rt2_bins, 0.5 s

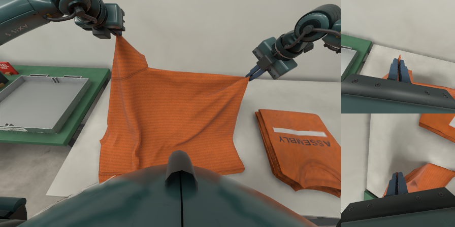R 550 -262 1079, 35 19 -92, -75 -53 -39, 4. L 593 205 1204, 80 -1 -61, -1 -100 1, 5. Base. Head 3 50. Camera 106 4 1381, 64 3 -77, 5 -100 0

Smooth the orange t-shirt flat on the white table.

0 153 105 105 129 118 127 253 156 104 104 127 122 128 239 128 128 128 128 128
